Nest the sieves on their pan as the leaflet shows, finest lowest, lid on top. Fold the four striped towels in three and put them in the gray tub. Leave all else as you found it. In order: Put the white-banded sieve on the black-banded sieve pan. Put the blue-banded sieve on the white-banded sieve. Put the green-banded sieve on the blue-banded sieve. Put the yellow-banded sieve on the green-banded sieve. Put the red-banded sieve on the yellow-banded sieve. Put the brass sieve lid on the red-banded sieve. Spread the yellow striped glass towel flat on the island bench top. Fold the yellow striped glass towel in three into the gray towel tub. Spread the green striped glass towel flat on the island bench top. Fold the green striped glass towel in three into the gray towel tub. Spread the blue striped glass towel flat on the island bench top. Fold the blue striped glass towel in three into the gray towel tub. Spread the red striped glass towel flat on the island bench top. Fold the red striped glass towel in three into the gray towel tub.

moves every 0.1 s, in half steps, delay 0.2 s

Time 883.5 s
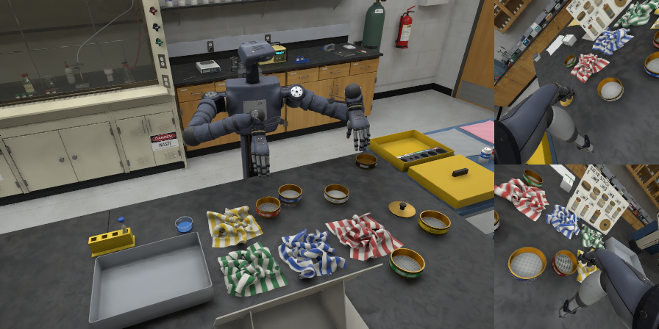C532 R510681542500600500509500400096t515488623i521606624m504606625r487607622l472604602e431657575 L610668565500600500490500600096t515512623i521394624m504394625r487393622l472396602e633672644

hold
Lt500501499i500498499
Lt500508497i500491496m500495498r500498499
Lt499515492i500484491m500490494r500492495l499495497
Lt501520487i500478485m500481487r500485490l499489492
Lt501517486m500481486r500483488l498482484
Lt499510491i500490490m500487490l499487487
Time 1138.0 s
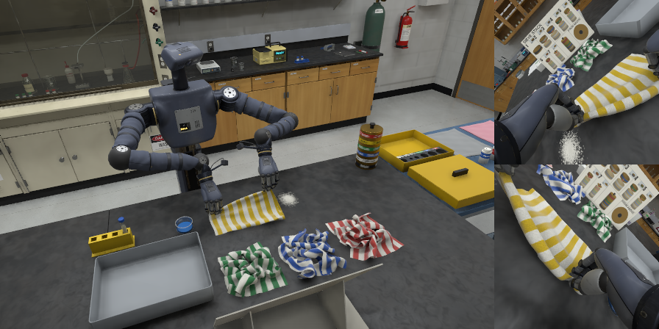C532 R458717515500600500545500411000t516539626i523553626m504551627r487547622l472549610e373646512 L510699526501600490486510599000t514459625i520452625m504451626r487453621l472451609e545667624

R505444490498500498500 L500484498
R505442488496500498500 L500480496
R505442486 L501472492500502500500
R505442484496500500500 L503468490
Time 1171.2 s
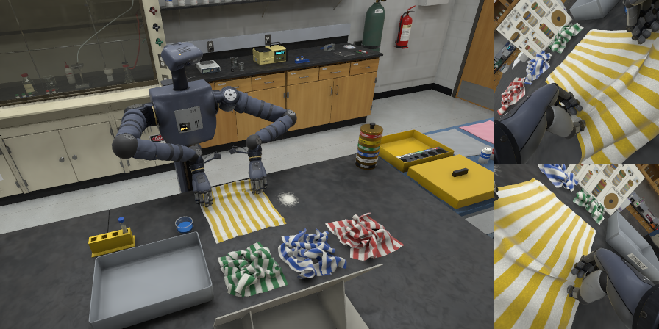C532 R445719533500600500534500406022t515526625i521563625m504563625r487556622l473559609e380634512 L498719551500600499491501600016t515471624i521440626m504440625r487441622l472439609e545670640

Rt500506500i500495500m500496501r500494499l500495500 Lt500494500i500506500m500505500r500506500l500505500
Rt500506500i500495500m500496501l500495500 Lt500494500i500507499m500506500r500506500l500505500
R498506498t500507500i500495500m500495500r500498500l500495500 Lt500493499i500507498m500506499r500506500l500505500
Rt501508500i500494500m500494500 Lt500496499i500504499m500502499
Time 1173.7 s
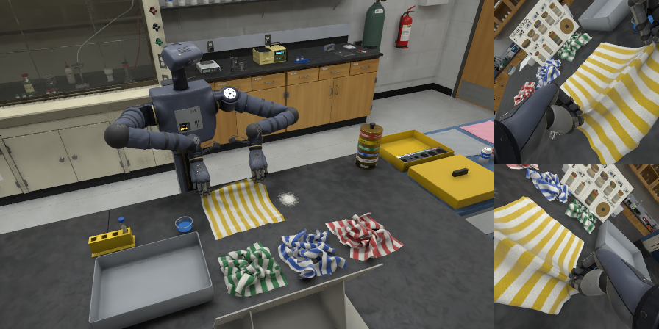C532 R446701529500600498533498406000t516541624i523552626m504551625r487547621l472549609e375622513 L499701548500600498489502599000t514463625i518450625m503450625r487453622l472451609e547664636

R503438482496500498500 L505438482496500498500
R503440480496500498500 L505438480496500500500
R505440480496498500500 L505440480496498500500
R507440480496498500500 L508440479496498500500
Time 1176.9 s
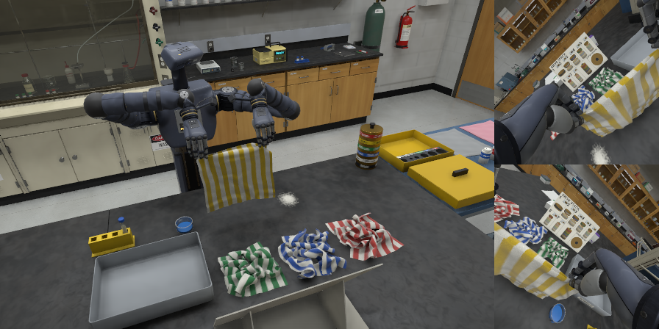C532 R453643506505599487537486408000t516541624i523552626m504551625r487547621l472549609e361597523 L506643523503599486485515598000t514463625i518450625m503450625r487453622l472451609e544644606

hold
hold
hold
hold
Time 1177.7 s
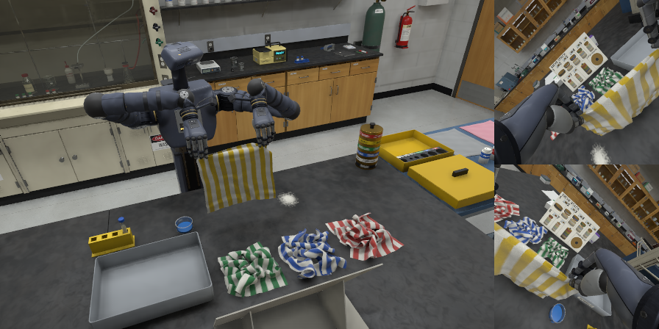C532 R453643506505599487537486408000t516541624i523552626m504551625r487547621l472549609e361597523 L506643523503599486485515598000t514463625i518450625m503450625r487453622l472451609e544644606

hold
hold
R498498494 L498498496
R497498488 L497496490
R496496476 L495494482
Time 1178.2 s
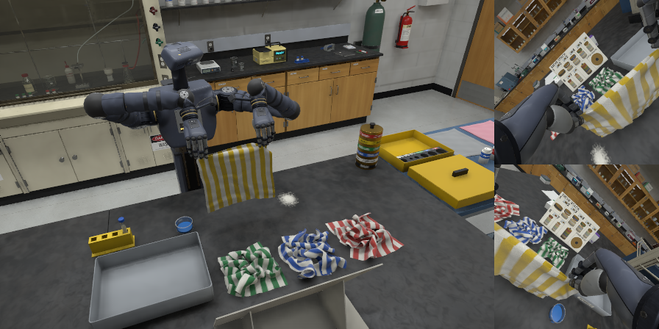C532 R453643506505599487537486408000t516541624i523552626m504551625r487547621l472549609e361597523 L506643523503599486485515598000t514463625i518450625m503450625r487453622l472451609e544644606

R495492464498500498500 L492492471498498500500
R491488453498498498500 L489488461
R490486443 L485486453
R488484439498498498500 L486486451498498500500
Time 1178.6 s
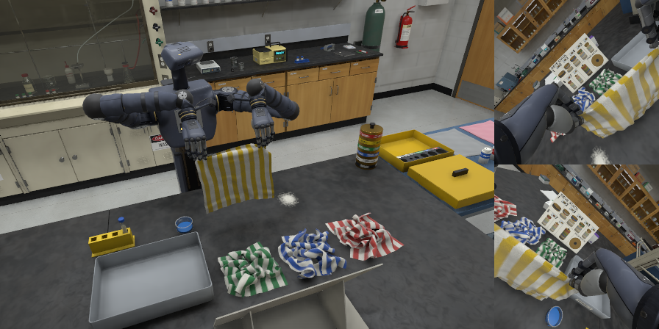C532 R452642500505599486537485408000t516541624i523552626m504551625r487547621l472549609e359598522 L505642519503599485484515598000t514463625i518450625m503450625r487453622l472451609e542643602

R489484437 L486484449
R491484437498498498500 L486484449498498500500
R491484437496496498500 L486484449496498498500
R489484437 L484484449496498498500
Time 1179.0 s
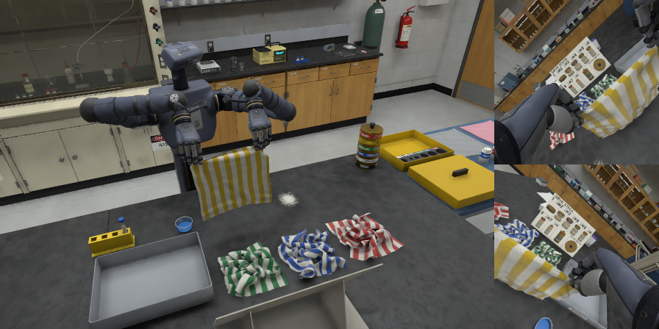C532 R450639487506599485539484409000t516541624i523552626m504551625r487547621l472549609e356601521 L502639508503599485483516597000t514463625i518450625m503450625r487453622l472451609e537640593

R486486439 L482486451
R480490440498498500500 L478490450498498500500
R476492440 L473494452
R472496440498498498500 L467494451496498500500
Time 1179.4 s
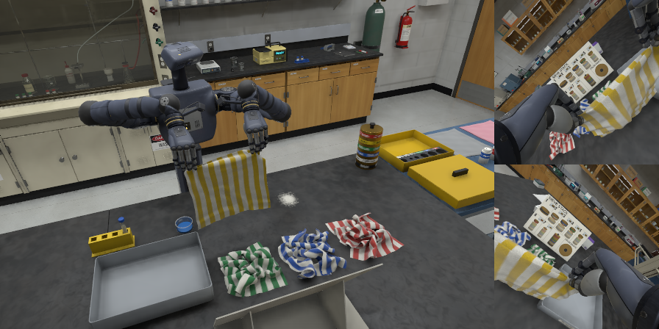C532 R448635473507599484540483410000t516541624i523552626m504551625r487547621l472549609e355603520 L498635497504599483482517597000t514463625i518450625m503450625r487453622l472451609e530637584

R468498442 L463496453
R466498443 L461498453
R468496443498498500500 L463498453498498500500
R468498443 L463496453
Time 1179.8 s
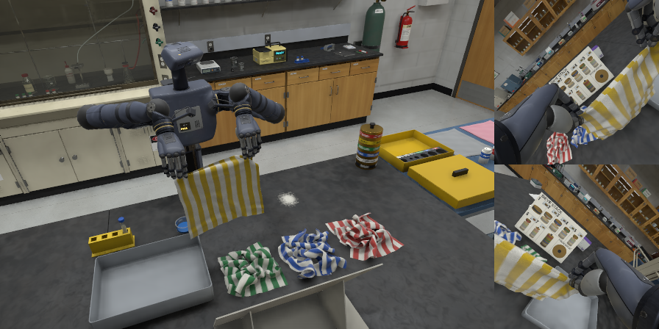C532 R442634460508598484542482411000t516541624i523552626m504551625r487547621l472549609e353606519 L492634486504598482481518596000t514463625i518450625m503450625r487453622l472451609e522634576

R468498443498498500500 L463496453498498500500e454480473
R468498443498498498500e500506498 L463498455e454478475
R470496448498498498500 L465496457
R473494456 L471496464498498500500
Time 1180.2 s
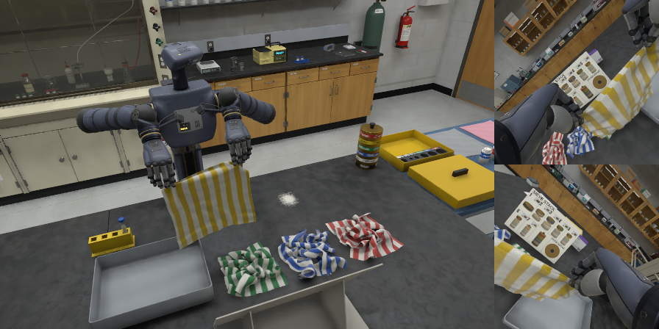C532 R434634447508598483543481412000t516541624i523552626m504551625r487547621l472549609e352609518 L483634475504598482480519596000t514463625i518450625m503450625r487453622l472451609e511630569

R481500464 L478498472
R488498475 L485500481
R493498485 L493500489
L498498496
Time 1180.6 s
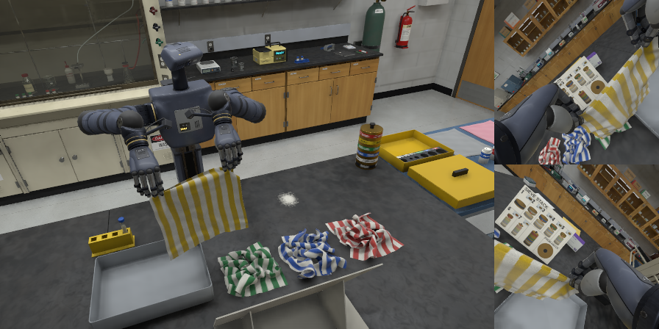C532 R429634437509598483544480412000t516541624i523552626m504551625r487547621l472549609e354610517 L476633467504598481479519596000t514463625i518450625m503450625r487453622l472451609e502627564

L500498500
hold
hold
hold
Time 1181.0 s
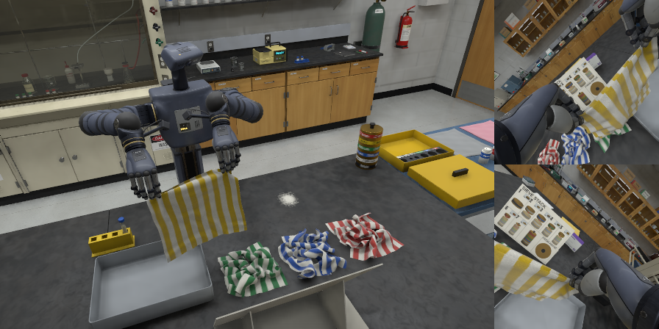C532 R428633435509598482544480412000t516541624i523552626m504551625r487547621l472549609e354611517 L475633465504598481479519596000t514463625i518450625m503450625r487453622l472451609e499626563

hold
hold
L502498502
hold
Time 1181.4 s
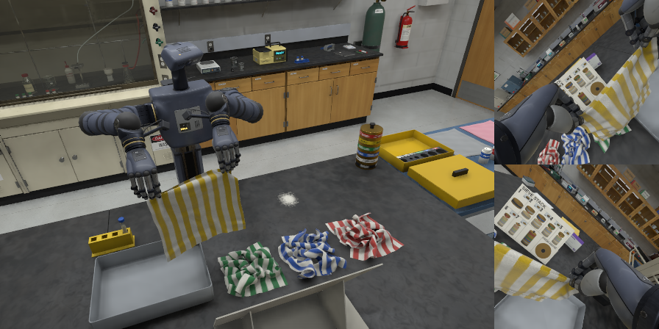C532 R428633435509598482544480412000t516541624i523552626m504551625r487547621l472549609e354611517 L475633465504598481479520596000t514463625i518450625m503450625r487453622l472451609e499626563

hold
hold
B500500496
B500500482
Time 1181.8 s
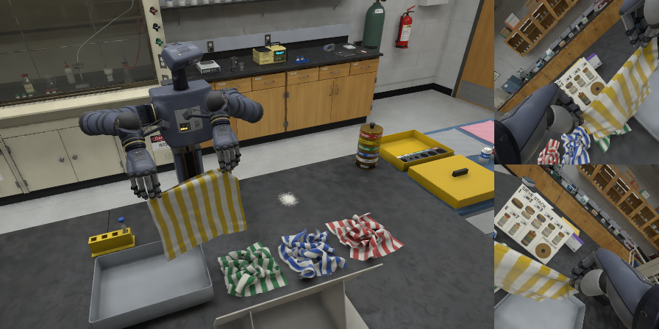C532 R428633435509598482544480412000t516541624i523552626m504551625r487547621l472549609e354611517 L475633465504598481479520596000t514463625i518450625m503450625r487453622l472451609e500626564

R496500500 L498500500 B500500463
B500500449
R486500497 L488498497 B500500442
L492498499 B500500443
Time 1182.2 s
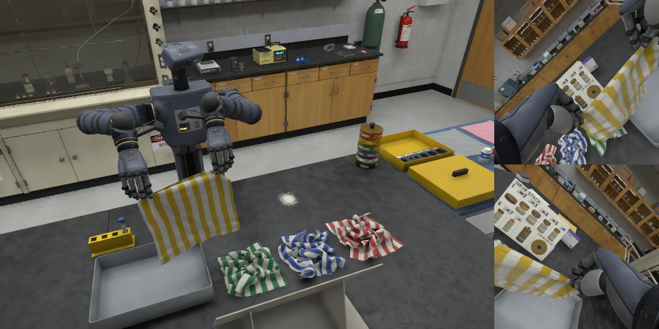C532 R418633435508598482539480410000t516541624i523552626m504551625r487547621l472549609e348611520 L467633462503598481484520597000t514463625i518450625m503450625r487453622l472451609e496626559

B500500452
R508498505 B500500469
R510498503 L512500503 B500500487
R510498499 L514500501
